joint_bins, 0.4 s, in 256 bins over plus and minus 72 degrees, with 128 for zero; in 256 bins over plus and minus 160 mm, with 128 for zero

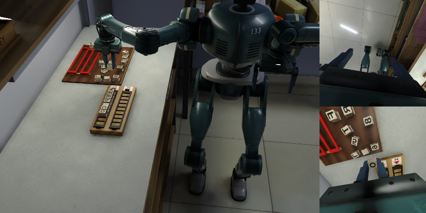R joints 105 16 86 120 77 82 43, 134 -556 931, 0 -1 -100, -2 100 -1, 24. L joints 122 35 -96 104 -61 97 -111, 398 121 1069, 0 0 -100, 0 -100 0, 110. Torso joints 318. Base. Camera 1467 -58 1790, -77 -16 -62, -19 98 -1

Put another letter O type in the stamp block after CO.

122 104 134 114 131 133 164 27 128 128 128 128 128 128 128 255 128 128 128 128
